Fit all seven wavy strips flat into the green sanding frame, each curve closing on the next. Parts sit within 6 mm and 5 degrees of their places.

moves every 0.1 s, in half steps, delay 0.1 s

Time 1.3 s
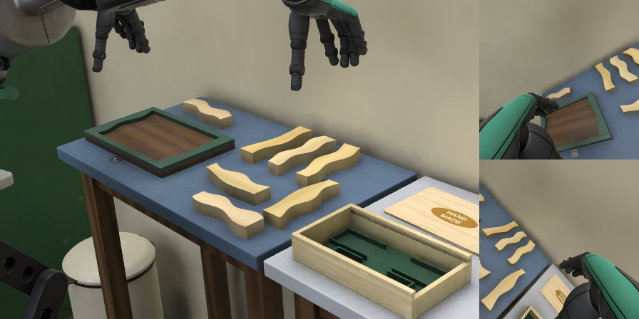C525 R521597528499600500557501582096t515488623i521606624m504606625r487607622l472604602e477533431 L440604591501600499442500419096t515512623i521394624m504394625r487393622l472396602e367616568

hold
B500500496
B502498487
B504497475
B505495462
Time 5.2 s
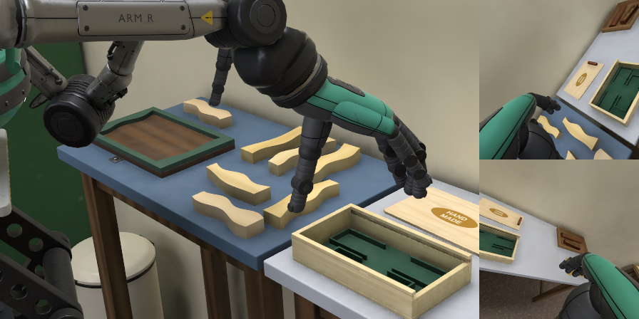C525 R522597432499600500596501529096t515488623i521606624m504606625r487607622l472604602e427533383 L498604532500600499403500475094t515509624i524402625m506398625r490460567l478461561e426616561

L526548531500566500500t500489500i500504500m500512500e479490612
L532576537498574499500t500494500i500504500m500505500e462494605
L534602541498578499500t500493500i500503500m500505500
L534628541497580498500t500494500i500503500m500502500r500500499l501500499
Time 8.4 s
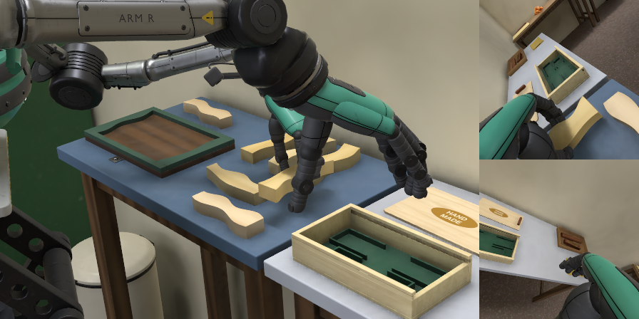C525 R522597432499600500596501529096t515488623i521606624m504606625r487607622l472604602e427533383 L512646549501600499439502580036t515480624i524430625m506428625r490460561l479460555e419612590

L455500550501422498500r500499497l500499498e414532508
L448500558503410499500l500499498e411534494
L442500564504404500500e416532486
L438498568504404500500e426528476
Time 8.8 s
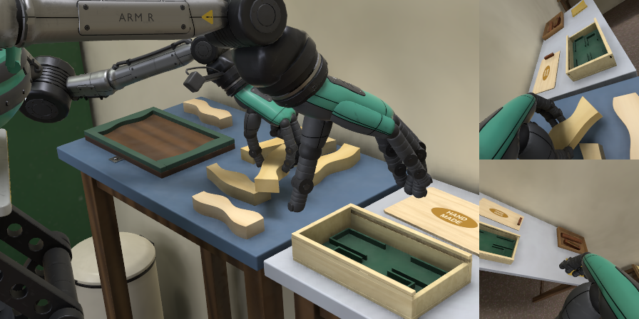C525 R522597432499600500596501529096t515488623i521606624m504606625r487607622l472604602e427533383 L503645559502600500406502535035t515480624i524430625m506429625r491459557l479460552e402618592

L438500571503404502500t501480495m500510497r499499499l500499499
L439500569503402502500
L439500569503402502500
L438500571504402505500r500498499
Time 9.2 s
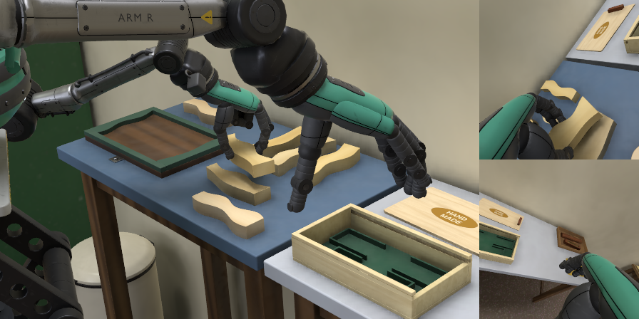C525 R522597432499600500596501529096t515488623i521606624m504606625r487607622l472604602e427533383 L490645574501600503406501465035t515480624i524430625m506429625r490459556l478459551e388624586

L438502571504402505500
L439502569504402505500
L441504570501402505500e524508467
L442504568501404505500
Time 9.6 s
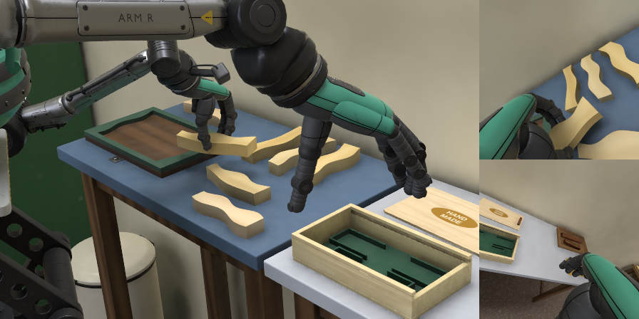C525 R522597432499600500596501529096t515488623i521606624m504606625r487607622l472604602e427533383 L475645592496600503460501408035t515479624i524430625m506429625r490457556l478459551e388627575

L448506562500408504500e541506450
L455506553500416504500e555506409
L463508541499430506500e560500405
L470508529499444506500e554492427
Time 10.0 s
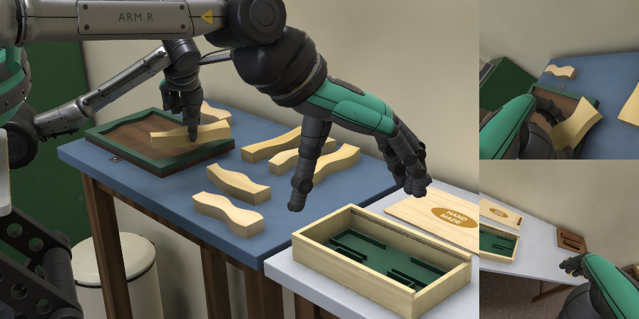C525 R522597432499600500596501529096t515488623i521606624m504606625r487607622l472604602e427533383 L465646605494600499524500403035t515479624i524430625m506429625r490457556l478459551e397628560

L480506518500462504500e538492458
L490504510499478502500e526494476
L495504504499490502500
hold
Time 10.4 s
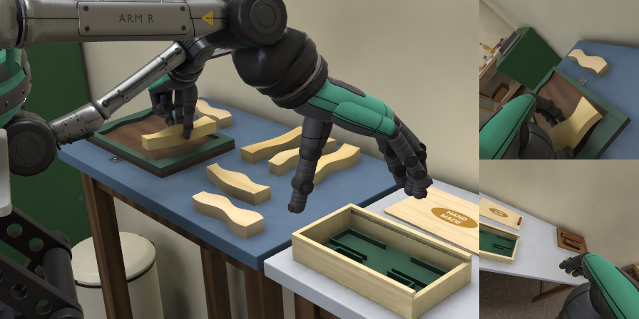C525 R522597432499600500596501529096t515488623i521606624m504606625r487607622l472604602e427533383 L461647608493600497547500412035t515479624i524430625m506429625r490457556l478459551e403627554

hold
hold
hold
L506498506497494501500e518494492
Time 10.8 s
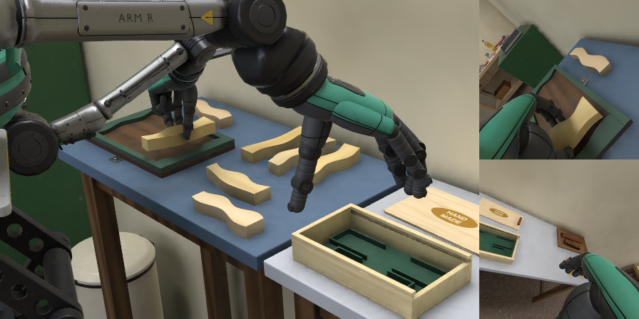C525 R522597432499600500596501529096t515488623i521606624m504606625r487607622l472604602e427533383 L461647608493600496548500412035t515479624i524430625m506429625r490457556l478459551e403627554

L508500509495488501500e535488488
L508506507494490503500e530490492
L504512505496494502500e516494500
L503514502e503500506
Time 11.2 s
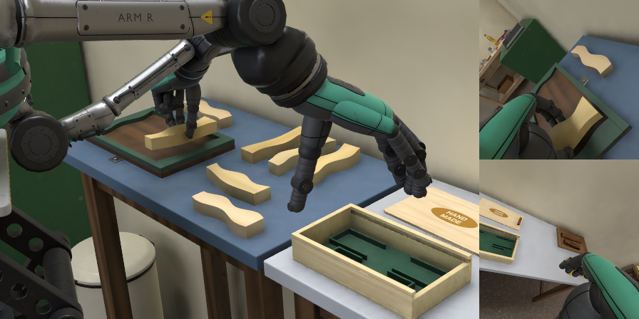C525 R522597432499600500596501529096t515488623i521606624m504606625r487607622l472604602e427533383 L462648610492599493553498415035t515479624i524430625m506429625r490457556l478459551e408625552

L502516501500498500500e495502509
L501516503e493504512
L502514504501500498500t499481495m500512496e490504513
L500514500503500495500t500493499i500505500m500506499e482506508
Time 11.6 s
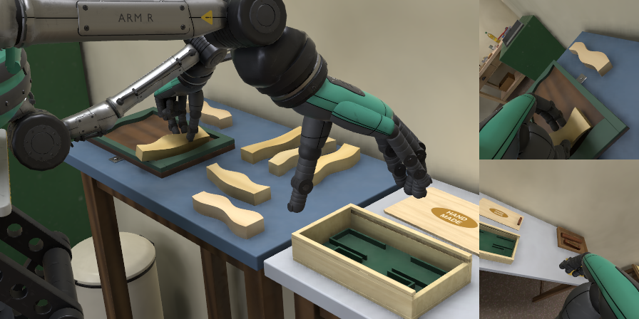C525 R522597432499600500596501529096t515488623i521606624m504606625r487607622l472604602e427533383 L463651610491599492554498416015t516466621i523437623m506435623r490457556l478459551e408625554

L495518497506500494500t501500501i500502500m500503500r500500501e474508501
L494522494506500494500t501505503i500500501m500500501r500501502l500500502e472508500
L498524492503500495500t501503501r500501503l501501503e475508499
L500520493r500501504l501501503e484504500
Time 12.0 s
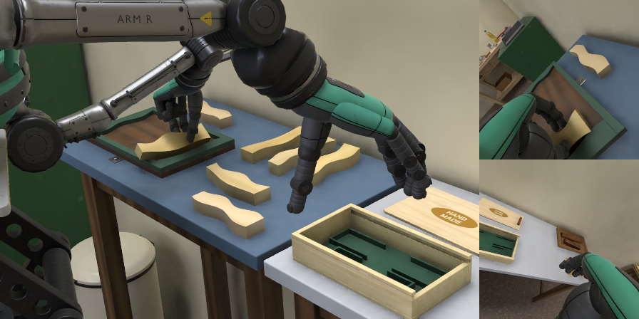C525 R522597432499600501596500529096t515488623i521606624m504606625r487607622l472604602e427533383 L463651610496600496554499416023t515472623i523436625m506433625r490457557l478459551e405626556

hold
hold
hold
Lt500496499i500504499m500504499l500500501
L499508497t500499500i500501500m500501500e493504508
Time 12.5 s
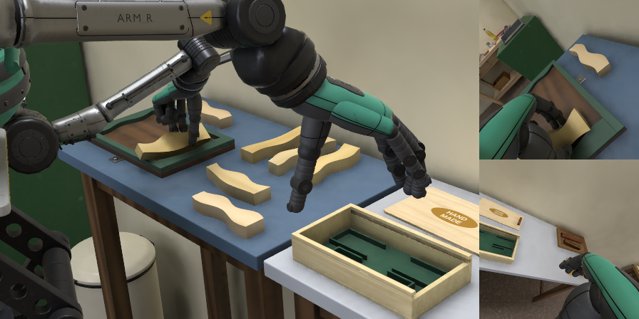C525 R522597432499600500596500529096t515488623i521606624m504606625r487607622l472604602e427533383 L463652610498600497555499416029t515475624i523432626m507431625r490458560l479460554e403627556

L499494497t500501500i500499500m500499500l500500499e498502503
L500478496500502500500t500502500i500499500l500500499e508498491
L505466496500508500500t500502500i500498500m500498500e510496487
L509464496500518500500t500505500i500494500m500496500r500500501l500500501e505498499
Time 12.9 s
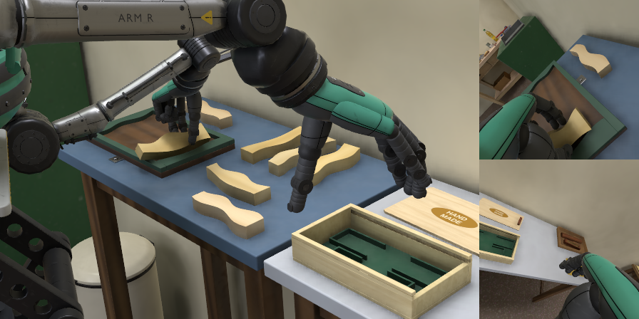C525 R522597432499600500596501529096t515488623i521606624m504606625r487607622l472604602e427533383 L463649609498600497553499415031t515477624i523431626m507430625r490458560l478460554e404627555

L516476496500532500500t500507501i500491500m500493500r500500502l500500502e485504521
L524492495502546501500t500507501i500491500m500492500e468508544
L532500493502564501500r500500502l500500502e458508545
L541500489500578500500r500500502e456506537
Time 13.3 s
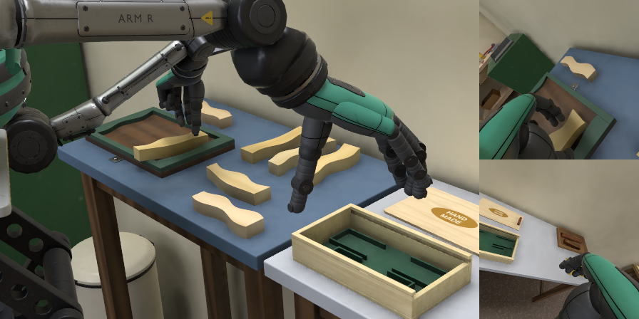C525 R522597432499600500596501529096t515488623i521606624m504606625r487607622l472604602e427533383 L467646608496600499528500404047t515484625i524422626m507422626r490458562l478460556e399628562

L550498485499588497500l500500502e453500554
L556498484499594497500t500501500r500500502e450492582
L558500483499598497500r500501501e457488582
L558502483498598496500r500501501l501500501e470486568
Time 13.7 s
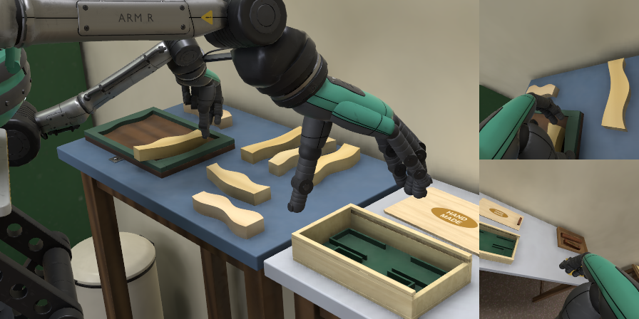C525 R522597432499600500596501529096t515488623i521606624m504606625r487607622l472604602e427533383 L478645605496600501464500407050t515485625i524420626m507420626r490458564l478460558e390627576

L560500484498598496500r500501501
L560498484498598496500l500501501
L562496485498598496500l500501501
L562498485498598496500
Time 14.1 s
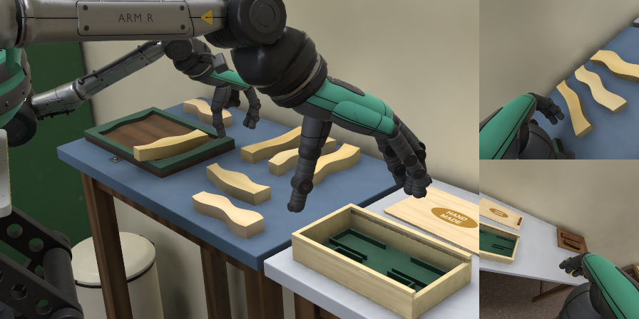C525 R522597432499600500596501529096t515488623i521606624m504606625r487607622l472604602e427533383 L489646602498600502416499446050t515486625i524420626m507420626r490459566l479460559e388624586

L561498487498598496500
L561500487495596497500
L561502487495596497500
L560506489495596497500e593458515
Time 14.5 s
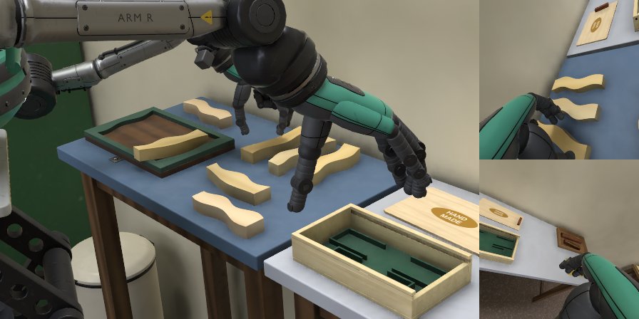C525 R522597432499600500596500529096t515488623i521606624m504606625r487607622l472604602e427533383 L502646598500600501401499515050t515486625i524420626m507420626r490460566l478461559e397616599

L553510489497590498500e600458498
L546514488497582498500
L537514489497568498500
L528510491498554499500
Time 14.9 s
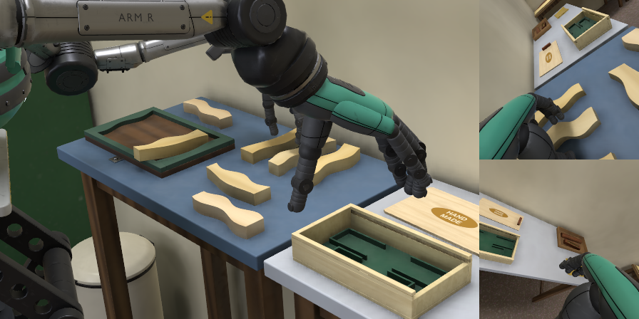C525 R522597432499600500596501529096t515488623i521606624m504606625r487607622l472604602e427533383 L513649595500600499431501573050t515486625i524420626m507420626r490460566l478461559e417606600

L519506495500536500500
L511502497500522500500
hold
L500500500
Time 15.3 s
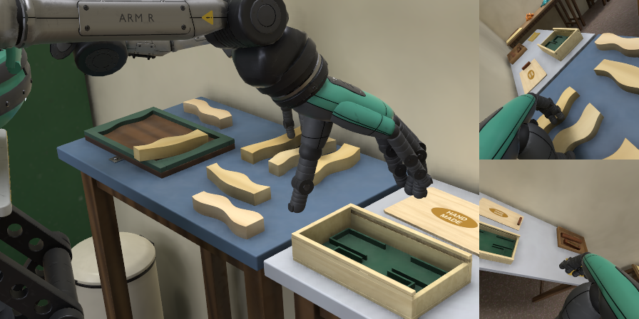C525 R522597432499600500596501529096t515488623i521606624m504606625r487607622l472604602e427533383 L517651594500600498456502590050t515486625i524420626m507420626r490460566l478461559e431598596

L499502502501500498500
hold
hold
L502506501t500497500i500503500m500503500
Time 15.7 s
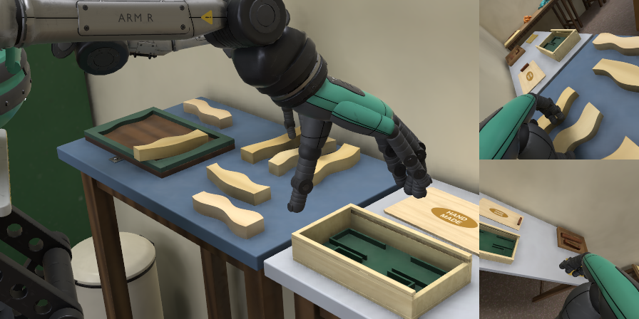C525 R522597432499600500596501529096t515488623i521606624m504606625r487607622l472604602e427533383 L518651594501600498457502590050t515486625i524420626m507420626r490460566l478461559e431598596

L503512499t500495500i500505500m500505500
L503520499i500505500m500505500
L503524499t500495500i500506500m500505500
L503520499t500495500i500507500m500505500
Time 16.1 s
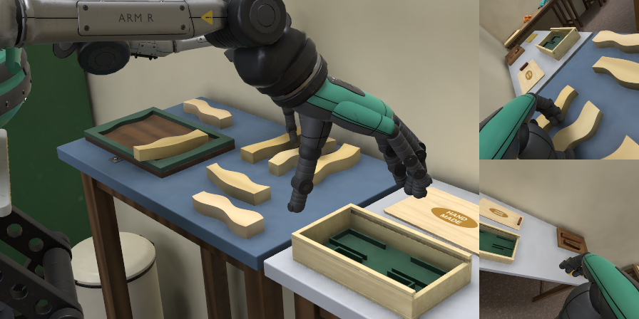C525 R522597432499600500596501529096t515488623i521606624m504606625r487607622l472604602e427533383 L518653594501600498457502590042t515482625i524425626m507425625r490460566l478461559e432597595

L500514500i500507500m500505500
Lt500495500i500507500m500506500
L500502500t500495500i500507500m500506500
Lt500495500i500507500m500506500
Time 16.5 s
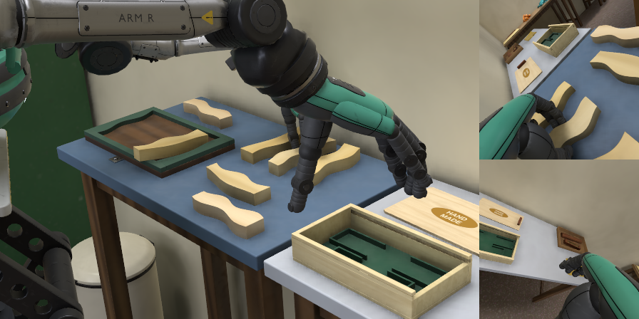C525 R522597432499600500596501529096t515488623i521606624m504606625r487607622l472604602e427533383 L518657594501600498457502590029t515476625i524433626m507431626r490460566l478461559e433597594

Lt500496499i500503499m500502499
L499496502t500488497i499506498m499504498r500500498l500500498
L499484502t501480494i499508496m499507496r500500497l501500497
L500466500t502478493i498510496m499509496
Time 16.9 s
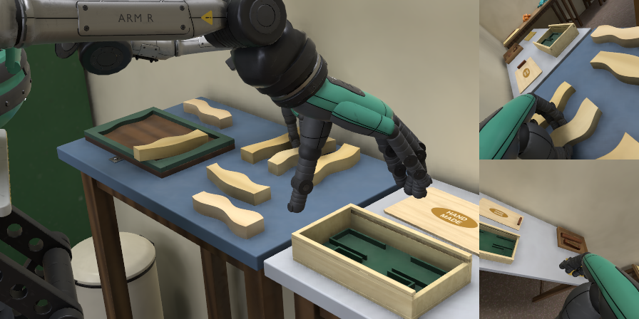C525 R522597432499600500596501529096t515488623i521606624m504606625r487607622l472604602e427533383 L518657594501600498457502590026t515476625i524436626m507433625r490460565l478461559e433597594

L498446499498496499500i498511497m500511497r500500497l501499497
L495438501498492499500t502480494r500500497
L487448506500482500500i499512497m500511496l500500498
L479466509500468500500r500500497l500500498
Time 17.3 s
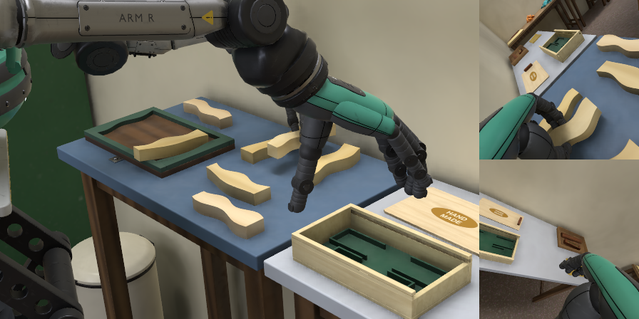C525 R522597432499600500596501529096t515488623i521606624m504606625r487607622l472604602e427533383 L518645594501600498453503588024t515474624i523436626m507433626r490460561l479460555e427599598

L467484513500448500500
L456494516500434500500r500499497l500499498
L444498521503420499500
L435498525503408499500
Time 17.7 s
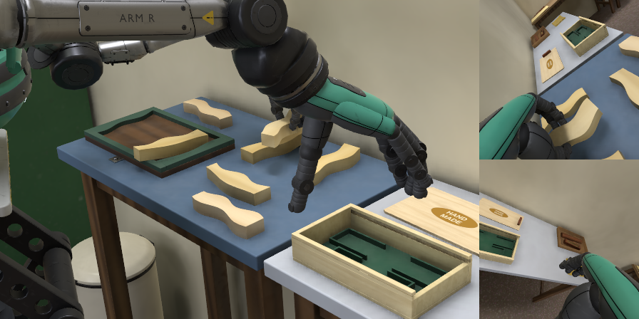C525 R522597432499600500596501529096t515488623i521606624m504606625r487607622l472604602e427533383 L511642597502600499426502567024t515474624i524436626m507434625r491460559l479460553e414607602

L428498525503402499500m499510496r499499498l500499498
L426498524503402499500e405536477
L426498524502402501500e426538460
L425500526502400501500e446536450
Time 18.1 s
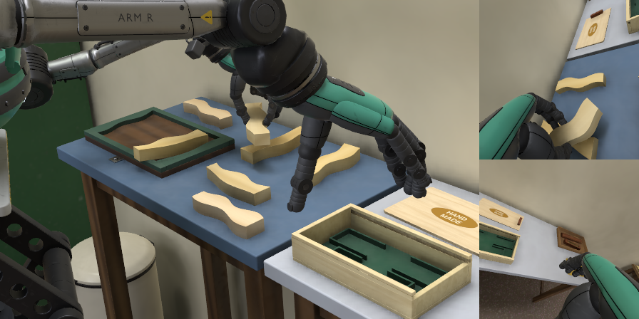C525 R522597432499600500596501529096t515488623i521606624m504606625r487607622l472604602e427533383 L494642603502600503400502495024t515474624i524436626m507434625r490458556l478458551e387617599

L426500529502400504500e464532447
L425500530502400504500
L425500530502400504500
L424502528501400505500
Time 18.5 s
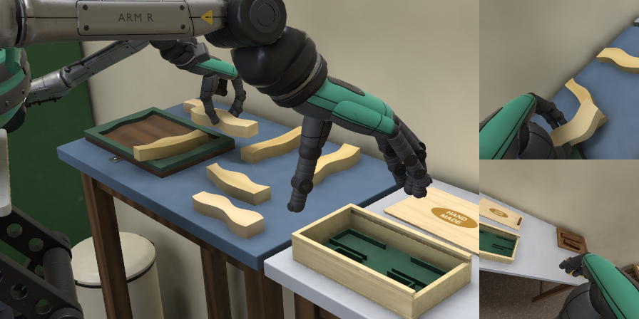C525 R522597432499600500596501529096t515488623i521606624m504606625r487607622l472604602e427533383 L480642609499600503423502436024t515474624i524436626m506434625r490458556l478458551e381622590

L427500527499400506500
L428500528499400506500
L435500525500406504500
L444502521500414504500t503479494r500499500e557514434
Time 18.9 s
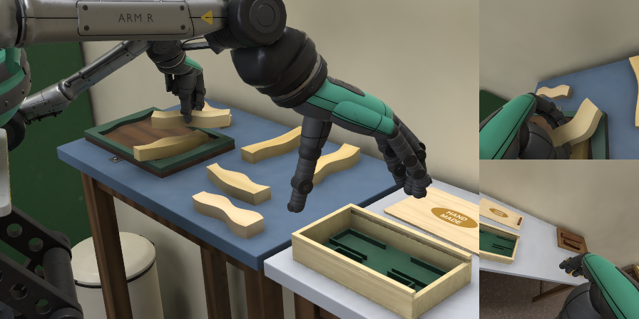C525 R522597432499600500596501529096t515488623i521606624m504606625r487607622l472604602e427533383 L462642616495600501494500400024t515474624i524436626m506434625r490458556l478458551e386626578

L456510516497428505500e565514413
L465518508497442505500e558506420
L477520503498462503500e537500452
L488518500498478503500
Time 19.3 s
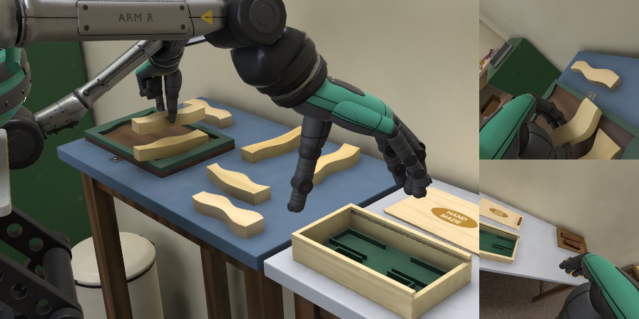C525 R522597432499600500596501529096t515488623i521606624m504606625r487607622l472604602e427533383 L453644620495600497539500408024t516474624i524436626m506434625r490458556l478458551e394628565

L496512500499490502500
hold
hold
L501500498499500502500
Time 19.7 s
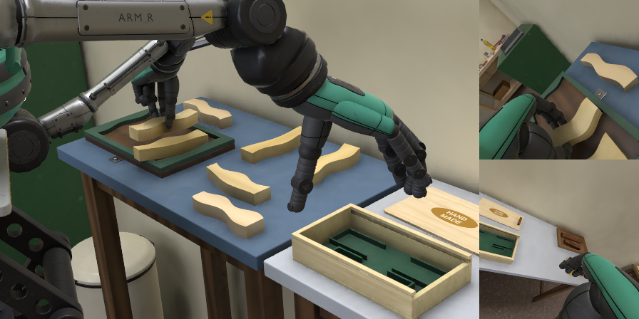C525 R522597432499600500596501529096t515488623i521606624m504606625r487607622l472604602e427533383 L451646620494600496548500413024t516474624i524436626m506434625r490458556l478458551e396628562

hold
hold
L502508501500498500500
L503518502501496503500
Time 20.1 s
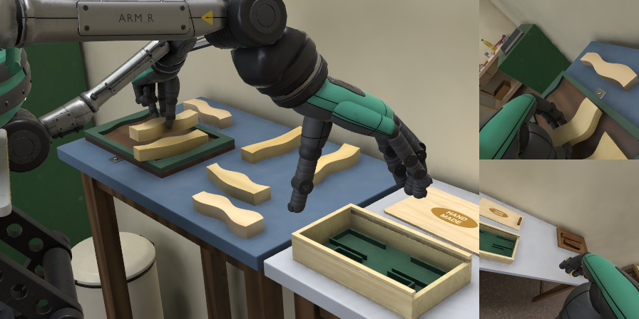C525 R522597432499600500596501529096t515488623i521606624m504606625r487607622l472604602e427533383 L452647620493600496549500413024t516474624i524436626m506434625r490458556l478458551e397628562

L503522502501496503500
L502518501
L502514501
L503512502501500498500
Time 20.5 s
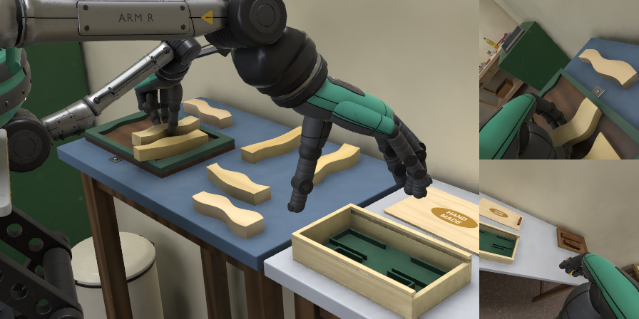C525 R522597432499600500596501529096t515488623i521606624m504606625r487607622l472604602e427533383 L452651620492600496551501414024t516474624i524436626m506434625r490458556l478458551e397628561

L500510500504500493500
L497510498507500492500e475504499
L497508498507500492500e472504509
L497508498504500493500e476502509
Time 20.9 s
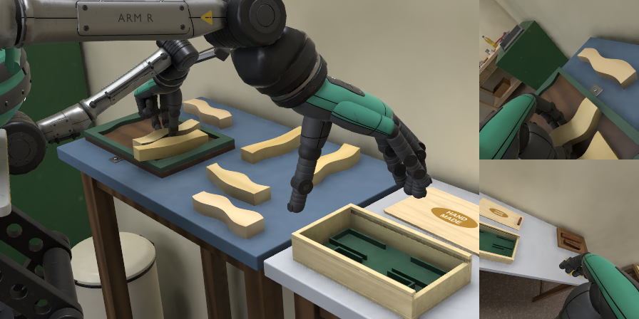C525 R522597432499600500596501529096t515488623i521606624m504606625r487607622l472604602e427533383 L452653620496600500551502414024t516474624i524436626m506434625r490458556l478458551e393629562

hold
hold
hold
L501500498t502484496i498509497m500507497
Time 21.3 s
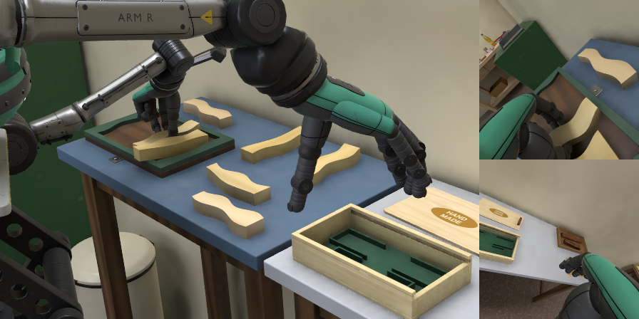C525 R522597432499600500596501529096t515488623i521606624m504606625r487607622l472604602e427533383 L452654620499600501551501414024t516474624i524436626m506434625r490458556l478458551e392629562

Lt500495499i499503499m500503499
L500498500492500493500t500501500i500499500m500499500
L498494503482500483500t500501500i500499500m500499500
L496492502475500476500t500501500i500498500m500498500
L497492501472500477500t500502500i500498500m500498500e498500503
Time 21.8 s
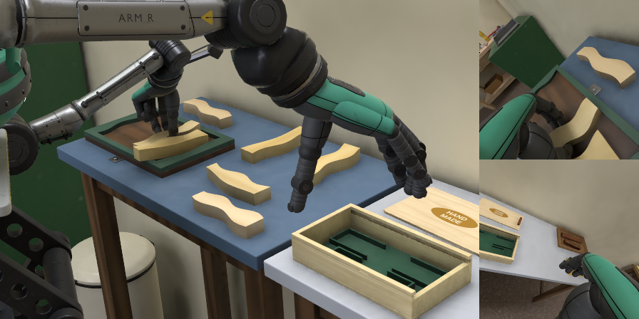C525 R522597432499600500596501529096t515488623i521606624m504606625r487607622l472604602e427533383 L452654620504600495551493414028t516476625i524435626m507432625r490458556l478458551e392629561

L506494494478500482500t500504500i500496500m500496500e497500512
L512496486486500488500t500503500e499500509
L516498481t500501500i500498500m500498500
L516498481
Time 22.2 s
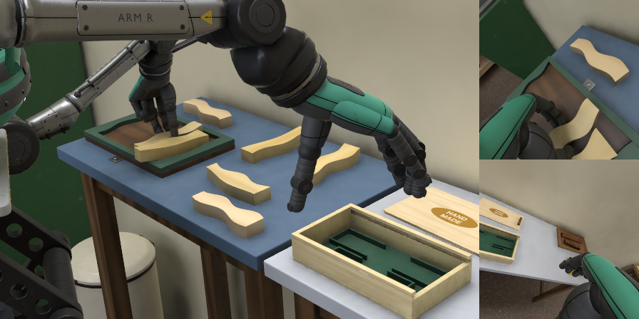C525 R522597432499600500596501529096t515488623i521606624m504606625r487607622l472604602e427533383 L454652618518596479548473417033t516478624i524431626m507428626r490457556l478458551e392629562

L514500485m500502499
Lt500506501i500504499m500505499
L508502491498502499500t500508501
Lt500509501i500506499m499508499
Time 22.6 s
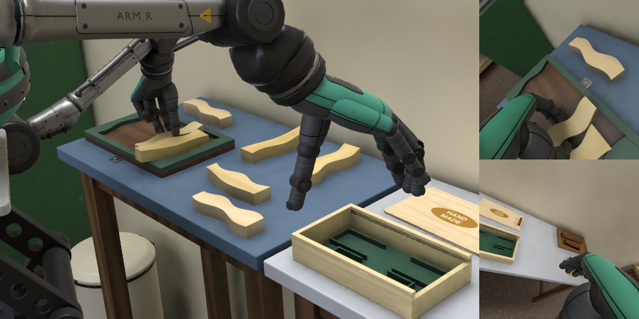C525 R522596433499600500596500529096t515488623i521606624m504606625r487607622l472604602e427533383 L455652617518596479549473417033t516473623i524427626m507423626r490457556l478458551e392629562

Lt501510501i499507499
Lt501511501m500510498
Lt500516501i499502499m500507498r500501502l500501501
L505498491t500518501i499499499m500505498r500503503l501502505
L505492491t499519501r500502506l500501504
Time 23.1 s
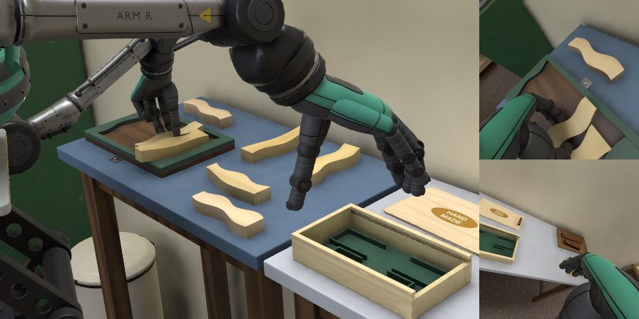C525 R522596433499600500596500529096t515488623i521606624m504606625r487607622l472604602e427533383 L455652617519596479548472417034t516475623i524427625m506424626r490459558l478460552e392629562

L505484491t499520501i499498499m500504498r500501504l501502504
L506480490t499518501r500500503l500501504
L506478485501506503500t498512501i500498501r500500502l501501504
L510476478502514504500t499500501m500498501r500500502l500499503e506500494
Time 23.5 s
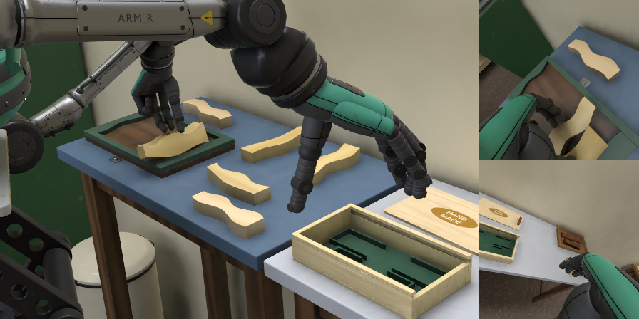C525 R522597432499600500596501529096t515488623i521606624m504606625r487607622l472604602e427533383 L456648616518596478547472417052t515494624i523425625m506428624r490460562l478461557e393629562

L516484461505528503500t500491500m500496501r500500502l501500502e496500486
L524494442505538503500t500488500r500500502l500500501
L532500421509548505500t500490499r500500502
L540500403511556504500r500500502
